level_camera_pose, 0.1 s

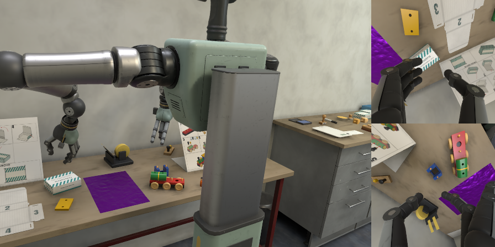R -79 447 1320, -5 99 12, -18 11 -98, 38, tips 0 -30 145, 23 102 130, 0 25 146, -23 102 130. L -470 472 1068, -36 90 22, -93 -34 -15, 45, tips 0 32 144, 23 -31 146, 0 -30 146, -23 -30 146. Base. Camera 669, 2 28 96, 100 -7 0
R480612580495599512482511402038t500500500i500500500m500500500r500500500 L383618517464590522407466485045t500500500i500500500m500500500r500500500 B500500500

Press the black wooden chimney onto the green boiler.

R481607586491598516511517402039t500501500i500501499m500502500r500501499 L383618517464590523407466485045t500501500
